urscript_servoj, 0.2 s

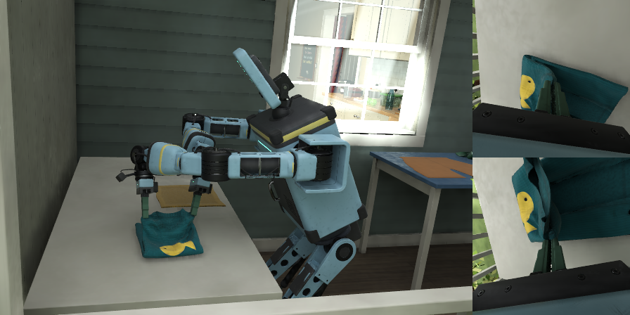R joints 118 15 -100 112 70 -59 99, 433 74 907, 22 39 -89, 11 -92 -37, 4. L joints 114 1 -96 52 79 -103 -126, 605 90 907, -3 38 -93, 7 -92 -38, 5. Torso joints 411. Base. Camera 679 1544 1514, -25 -93 -26, -97 24 8
servoj([2.0542, 0.2680, -1.7520, 1.9499, 1.2160, -1.0358, 1.7281]) # right
rq_move(246) # right
servoj([1.9948, 0.0188, -1.6722, 0.9043, 1.3845, -1.7912, -2.1939]) # left
rq_move(245) # left
set_torso([0.411])
set_base([0.000, 0.000, 0.0000])

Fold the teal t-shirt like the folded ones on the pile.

servoj([2.0515, 0.2490, -1.7482, 1.9407, 1.2123, -1.0415, 1.7385]) # right
rq_move(242) # right
servoj([1.9957, 0.0488, -1.6692, 0.9487, 1.3845, -1.7952, -2.1789]) # left
rq_move(240) # left
set_base([0.002, -0.005, 0.0016])
